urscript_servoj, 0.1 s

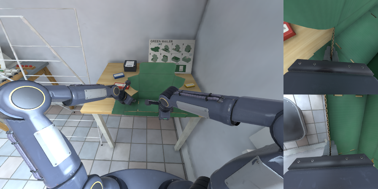R joints -33 16 -7 113 -30 47 -46, 422 -93 841, 30 4 -95, 95 0 30, 3. L joints 5 29 18 103 -10 21 -34, 553 80 818, 46 -45 -77, -71 -71 -2, 3. Torso joints 328. Base. Camera 52 3 1347, 73 3 -68, 4 -100 0
servoj([-0.5825, 0.2743, -0.1197, 1.9786, -0.5285, 0.8166, -0.8088]) # right
rq_move(249) # right
servoj([0.0865, 0.5036, 0.3063, 1.7946, -0.1675, 0.3615, -0.5935]) # left
rq_move(248) # left
set_torso([0.328])
set_base([0.000, 0.000, 0.0000])

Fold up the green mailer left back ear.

servoj([-0.5794, 0.2749, -0.1170, 1.9711, -0.5189, 0.8271, -0.8216]) # right
rq_move(169) # right
servoj([0.0722, 0.5347, 0.2810, 1.7910, -0.1809, 0.3596, -0.5806]) # left
rq_move(246) # left
set_torso([0.327])
set_base([0.000, 0.000, -0.0003])
